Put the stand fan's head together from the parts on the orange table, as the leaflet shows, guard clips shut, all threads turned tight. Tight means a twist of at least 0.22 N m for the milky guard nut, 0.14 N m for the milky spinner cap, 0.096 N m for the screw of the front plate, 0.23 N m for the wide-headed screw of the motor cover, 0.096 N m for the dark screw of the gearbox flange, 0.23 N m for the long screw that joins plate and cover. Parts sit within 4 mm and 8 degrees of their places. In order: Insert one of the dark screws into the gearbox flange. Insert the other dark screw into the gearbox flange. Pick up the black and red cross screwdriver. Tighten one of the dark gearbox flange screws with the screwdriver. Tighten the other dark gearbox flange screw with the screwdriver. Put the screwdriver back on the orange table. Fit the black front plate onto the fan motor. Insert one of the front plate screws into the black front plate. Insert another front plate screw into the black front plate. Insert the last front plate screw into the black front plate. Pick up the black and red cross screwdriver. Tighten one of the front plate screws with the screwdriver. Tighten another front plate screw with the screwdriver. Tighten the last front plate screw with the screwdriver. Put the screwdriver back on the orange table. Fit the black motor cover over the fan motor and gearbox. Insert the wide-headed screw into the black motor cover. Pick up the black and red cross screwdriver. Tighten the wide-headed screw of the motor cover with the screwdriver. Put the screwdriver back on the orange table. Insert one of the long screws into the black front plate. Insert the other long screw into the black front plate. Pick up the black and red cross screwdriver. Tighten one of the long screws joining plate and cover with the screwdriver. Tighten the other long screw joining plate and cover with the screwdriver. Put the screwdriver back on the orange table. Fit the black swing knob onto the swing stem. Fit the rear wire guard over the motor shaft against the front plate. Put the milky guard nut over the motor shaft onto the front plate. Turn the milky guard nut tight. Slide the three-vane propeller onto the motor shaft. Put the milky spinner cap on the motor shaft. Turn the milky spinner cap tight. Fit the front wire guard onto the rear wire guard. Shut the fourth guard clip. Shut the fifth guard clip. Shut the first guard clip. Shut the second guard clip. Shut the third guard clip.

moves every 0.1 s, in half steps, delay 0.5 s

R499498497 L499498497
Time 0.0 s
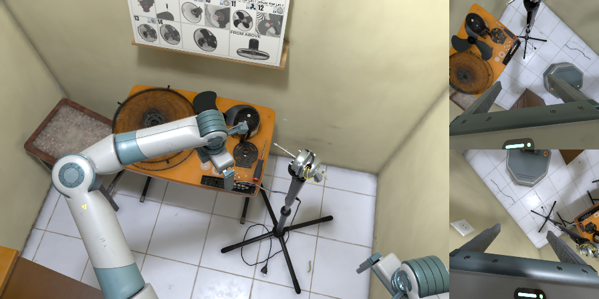C564 R584768279500600500447500585128e592714195 L483787371500600500553500415128e403725342

hold
L503498507504502498500
L510498522511508493500
L516496546521514489500e500500500
L526494568532520487500e498498499
L534488589542528486500e499496497
L541478608550536484500e497498498
L548464624562544484500e495500497
L553448634571550485500e490502496
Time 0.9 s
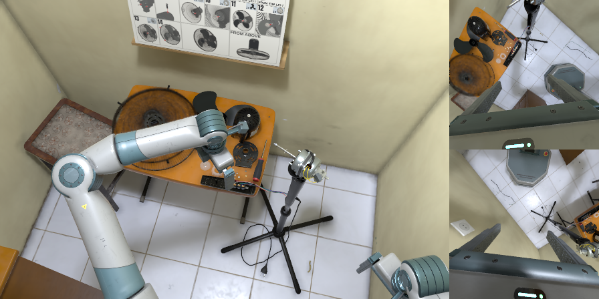C564 R584768279500600500447500585128e592714195 L484787374503600504550502414128e402726342

L558428638580558489500e488508497
L563408634587564493500e486506496
L565390623594568500500e486506496
L568376606599572508500e486506496
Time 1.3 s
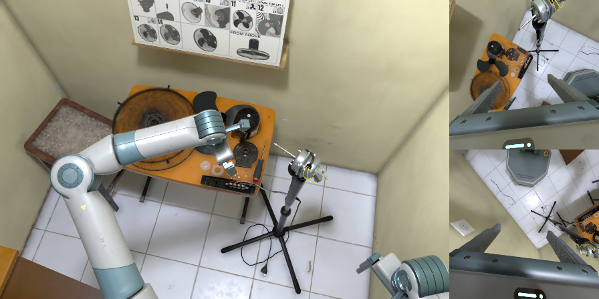C564 R584768279500600500447500585128e592714195 L490785390513595527536520409128e402725342

L570368581602572514500e486508496
L571364556603572520500e488510497
L569368529603570524500e488512497
L568378505600566529500e487514499
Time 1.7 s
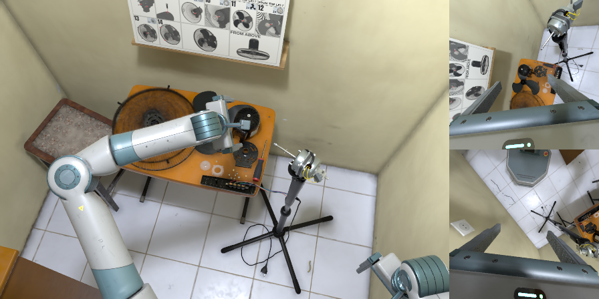C564 R584768279500600500447500585128e592714195 L500773412532576557508558419128e399726341

L562394484594560530500e488512500
L557410469587554531500e490512501
L549428460579548528500e493510500
L541444457568540526500
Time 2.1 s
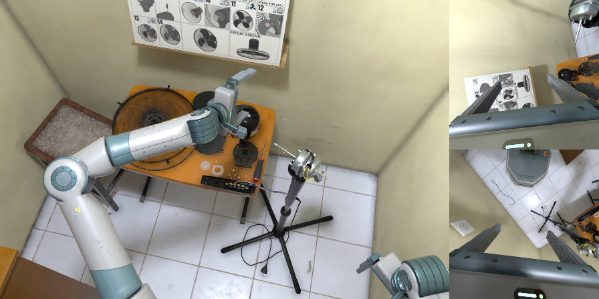C564 R584768279500600500447500585128e592714195 L511753423553543573477590463128e397726340

L533460459557534522500
L524470465543526518500
L514480473529518511500
L508488484517510506500
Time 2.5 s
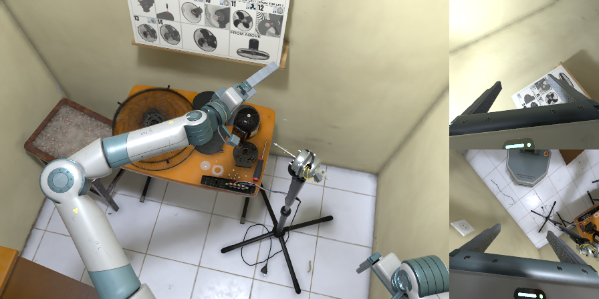C564 R584768279500600500447500585128e592714195 L521738421570518569459589519128e395727339

hold
hold
L499496494
hold
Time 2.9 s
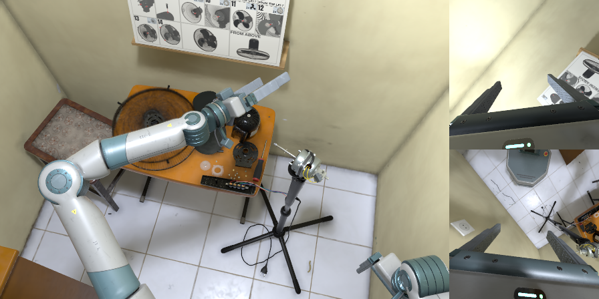C564 R584768279500600500447500585128e592714195 L525733416579508560455575548128e394728339

hold
hold
hold
hold
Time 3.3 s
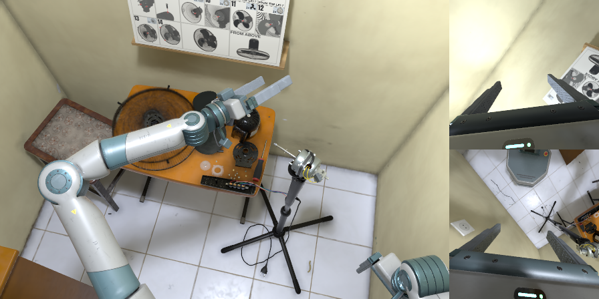C564 R584768279500600500447500585128e592714195 L526733415580507559455573552128e394729339

L497494493
hold
hold
hold
L499496494
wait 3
L500496493503502502500
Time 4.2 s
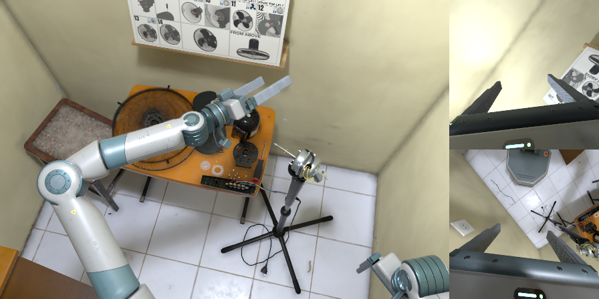C564 R584768279500600500447500585128e592714195 L525732414580507559455573552128e394728339

L504492486511506505500
L509490478521512508500
L516488467531518515500
L520488456542524519500
L523490444553530524500
L525496430563536528500
L525506419573540534500
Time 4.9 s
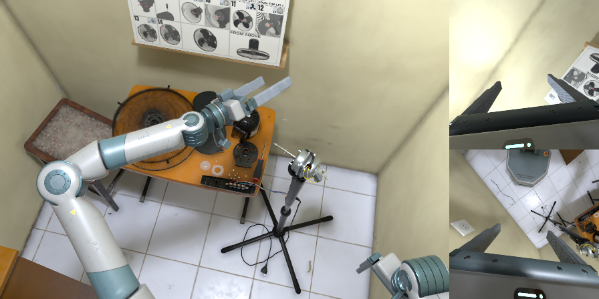C564 R584768279500600500447500585128e592714195 L526732413582506557455570556128e393728338

L522518405582546539500
L518538396588550543500
L508558389596556546500
L497582387601560549500
